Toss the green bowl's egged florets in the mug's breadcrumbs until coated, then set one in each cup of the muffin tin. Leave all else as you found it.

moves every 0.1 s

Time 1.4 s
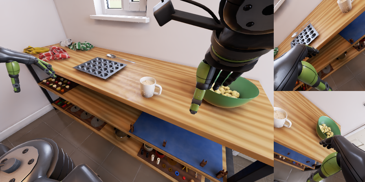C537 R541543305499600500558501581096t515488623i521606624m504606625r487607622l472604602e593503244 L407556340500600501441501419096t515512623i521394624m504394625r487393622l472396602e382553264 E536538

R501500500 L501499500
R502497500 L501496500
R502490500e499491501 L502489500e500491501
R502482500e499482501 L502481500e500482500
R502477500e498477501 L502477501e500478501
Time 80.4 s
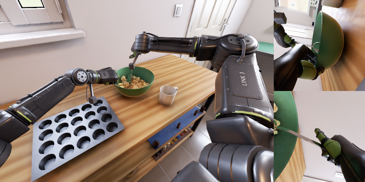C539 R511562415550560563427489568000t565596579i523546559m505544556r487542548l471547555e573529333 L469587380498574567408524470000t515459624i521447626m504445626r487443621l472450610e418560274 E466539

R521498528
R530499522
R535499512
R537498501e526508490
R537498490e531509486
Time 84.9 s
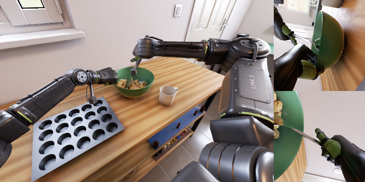C539 R513563405550560563428489568000t564597579i523546560m505544556r488540548l471547555e580531331 L469587380498574567408524470000t515459624i521447626m504445626r487442621l472450610e418560274 E466539

R490498531e482498508
R499498532e487501506
R510499531e497503502
R519499527
R527499521
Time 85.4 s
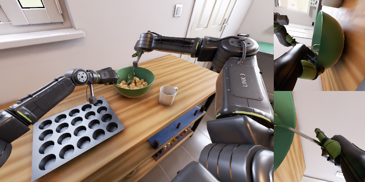C539 R515562420549560563427489568000t565596579i523546559m505544556r488541548l471547555e575531333 L469587380498574567408524470000t515459624i521447626m504445626r487442621l472450610e418560274 E466539

R531499514
R533499503
R535499495
R531499487
R524498481 Lt504478490i498520490r500502499
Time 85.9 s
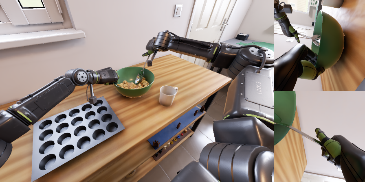C539 R532562421547562563428487568000t564597578i523546559m505545556r487541549l471547555e587537328 L469587380498574567408524470000t515459624i521447626m504445626r487442621l472450610e418560274 E466539

R511495480e514503491 Lt502491497i499508497m500501499r500501500
R499492483e504497496 Lt500501500i500499500m500499500r500499500l500499500
R491488485e498494500 Lt500503500i500497500m500497500r500497500l500497500
R488485487 L500499498t500505500i500494500m500495500r500496500l500495500
R491479491 L500496496t500516500i500485500m500486500r500489500l500480500
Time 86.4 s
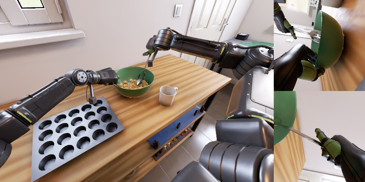C539 R531557412549560563427488568000t564597579i523546559m505544556r487541548l471547555e590536325 L469588380497575566408524469006t515463624i521443626m504441626r487439621l472446610e418560273 E466539

R496475495 L500493493t500517500i500482499m500486500r500485501
R499470498 L500487489t500512500i500488499r500491501
R501468499 L500481485l500492499e488483495
R503464503e494487499 L501474485
R505461506e493484499 L500469487
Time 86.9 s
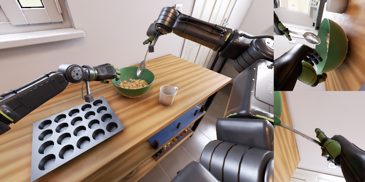C539 R532542413549560563427488568000t564597579i523546559m505544556r487541548l471547555e588530325 L469579375497574567408524470034t515478624i521428625m504428626r487428622l472427609e412553270 E466539

R505465506 L500465491
R504473505 L500464494
R503484503 L501469495
L500480496
L500489498
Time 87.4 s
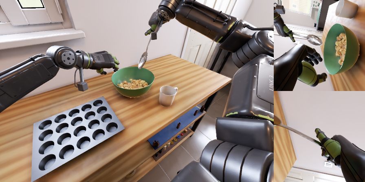C539 R533530416549560563427488568000t564597579i523546559m505544556r487541548l471547555e585526326 L470564372497574567408524470034t515478624i521428625m504428626r487428622l472426609e411545269 E466539

hold
R499499498500500501500
hold
hold
R500498498
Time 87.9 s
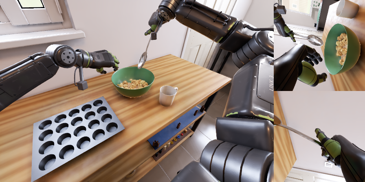C539 R533531416549560563428487568000t564597579i523546559m505544556r487541548l471547555e585526325 L470563372497574567408524470034t515478624i521428625m504428626r487428622l472426609e412544269 E466539

L499499498
hold
hold
hold
hold
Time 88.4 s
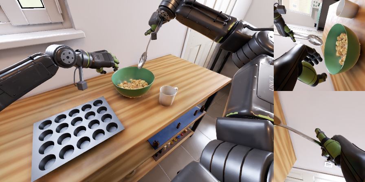C539 R533531416549560563428487568000t564597579i523546559m505544556r487541548l471547555e585526325 L469563372497574567408524470034t515478624i521428625m504428626r487428622l472426609e411544269 E466539

hold
hold
hold
R493499497499500501500 L496499495500498499500
R486500494499500503500 L491499491499496498500
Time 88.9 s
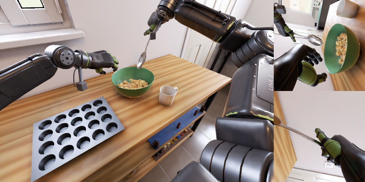C539 R531531415548561563428487568000t564597579i523546559m505544556r487541548l471547555e585526326 L468563371497575566409525468034t515478624i521428625m504428626r487428622l472426609e410544268 E466539

R474502491498500505500 L483499486497493497500
R464503488496499507500 L477499481495490496500e482486484
R455504486496499509500 L471499476494487495500e478483478
R452506484495499510500e477490506 L467499474493486494500e477484475
R450509484495498510500e476491507 L466500473493486494500
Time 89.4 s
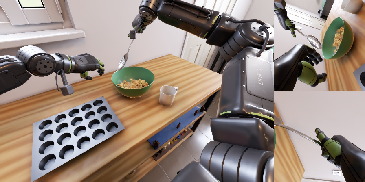C539 R512534409539571559429482568000t564597579i523546559m505544556r487541548l471547555e575522329 L455563361491581558419528448034t515478624i521428625m504428626r487428622l472426609e399537258 E466539

R452512485495498510500e476495508 L467499473493485494500
R454518486495499511500e478500508 L467499473492485494500
R456521486495499511500e479503508 L466500473492485494500
R457524486495498510500e479505509 L465500473493485494500
R457527487495498510500e479507509 L466499472493485494500
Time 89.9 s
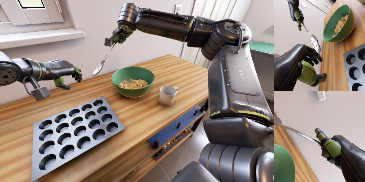C539 R483548401521583552431475568000t564597579i523546559m505544556r487541548l471547555e563522333 L434564345486590542443527422034t515478624i521428625m504428626r487428622l472426609e389531243 E466539

R457528487495499511500e479508508 L465499472492485494500
R458527487495499511500 L465499473492485494500
R458527487495498510500 L466500473493485494500
R458528487495498510500 L466500473493485494500
R457526487495499511500e474512506 L465500473493485494500
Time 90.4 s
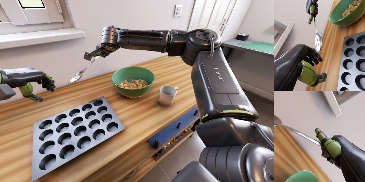C539 R459564394503590543435469570000t564597579i523546559m505544556r487541548l471547555e551527338 L415565330488596525471521407034t515478624i521428625m504428626r487428622l472426609e382530228 E466539

R457524486495499511500e472512505 L465500474493486494500
R456523486495498510500e470514504 L465499473492485494500
R456521487495498510500e468516503 L466499474492485494500
R455521487495498511500e469516501 L466500474493485494500
R457522487495499511500 L466500474493486495500
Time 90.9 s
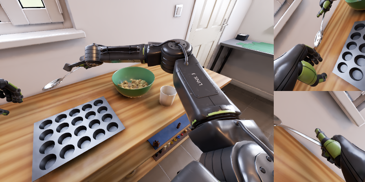C539 R434577387484593534440464571000t564597579i523546559m505544556r487541548l471547555e534535340 L396566315495599509501509400034t515478624i521428625m504428626r487428622l472426609e379531214 E466539

R463525488496499509500 L470499477494487495500
R470531490497499507500 L475499480494489496500
R482537494499499505500 L483500486496492497500
R491543497499499503500e489524500 L490499491497495498500
R497543499 L496499496
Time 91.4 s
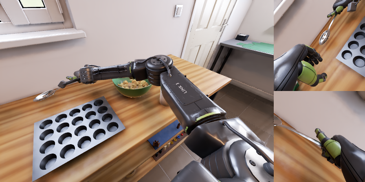C539 R421598383475592529442462572000t564597579i523546559m505544556r487541548l471547555e523547340 L385566306501600500517500401034t515478624i521428625m504428626r487428622l472426609e378532208 E466539

R500538500500500501500
R502529500
R502519499
R501511499
R501505499
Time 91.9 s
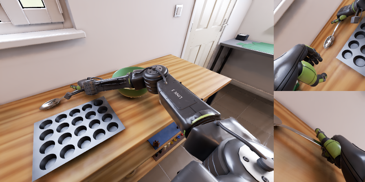C539 R421611383475592529443462572000t564597579i523546559m505544556r487541548l471547555e522557340 L385566306501600500516500401034t515478624i521428625m504428626r487428622l472426609e378532208 E466539

hold
hold
hold
hold
hold
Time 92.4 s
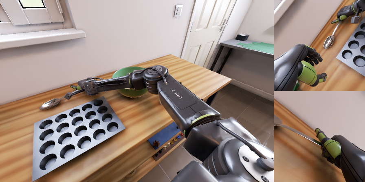C539 R421611383474592529443462572000t564597579i523546559m505544556r487541548l471547555e522557340 L385566306501600500516500401034t515478624i521428625m504428626r487428622l472426609e378532208 E466539

R502500501 L502499500
R503500502 L503499501
hold
R502500500
hold
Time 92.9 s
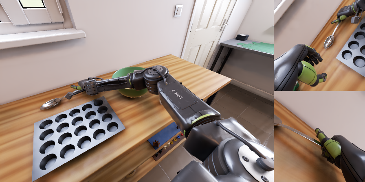C539 R421611384474592529443462572000t564597579i523546559m505544556r487541548l471547555e522557340 L386566307501600500516500401034t515478624i521428625m504428626r487428622l472426609e378532209 E466539

hold
R502499499501500499500i500499503m500500504r500499505l500499504
R503499498502500498500i499505525m500503528r501500527l500502520
Ri500526542m500527550r500519549l498517533
R501499499i501533539m500536548r499538550l498519529
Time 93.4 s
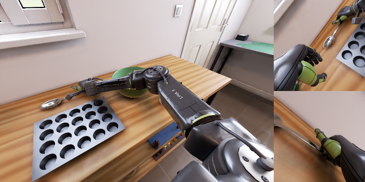C539 R422612383476592530442461572000t564596580i522556592m505553594r489545585l471552581e522557340 L386566307501600500516500401034t515478624i521428625m504428626r487428622l472426609e378532209 E466539

Rr498537532l497520517
hold
R500497501i500507502m500510502r500509502l499506502
R499495502
R498488503e496492499
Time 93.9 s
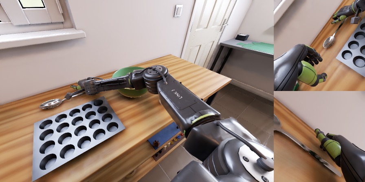C539 R421610384476592530442461572000t564596580i523580605m505583611r487578605l468569591e522557340 L386566307501600500516500401034t515478624i521428625m504428626r487428622l472426609e378532208 E466539

R497481504e495488499
R497472504e497483498
R497464504 L501499499e501498500
R499462502
R500461501
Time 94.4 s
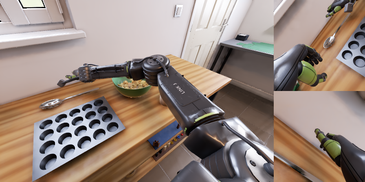C539 R419593386476592530442461572000t564596580i523581605m505584611r487578605l468569591e520547339 L386566307500600500516500401034t515478624i521428625m504428626r487428622l472426609e379531208 E466539

R502473499
R501481499
R501489500
hold
hold
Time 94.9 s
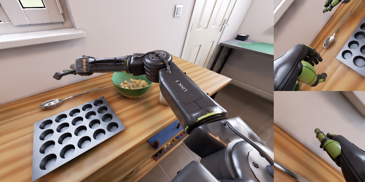C539 R419586386476592530442461572000t564596580i523581605m505584611r487578605l468569591e521543339 L386566307501600500516500401034t515478624i521428625m504428626r487428622l472426609e378532208 E466539

hold
hold
hold
hold
hold
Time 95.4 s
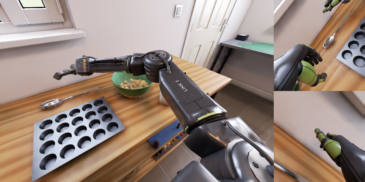C539 R419586386476592530442461572000t564596580i523581605m505584611r487578605l468569591e521543339 L386566307501600500516500401034t515478624i521428625m504428626r487428622l472426609e378532208 E466539

hold
hold
hold
Lt500504501i500495502m500498500r500501499
Lt500514502i501484502m500489501r501513493l501506499
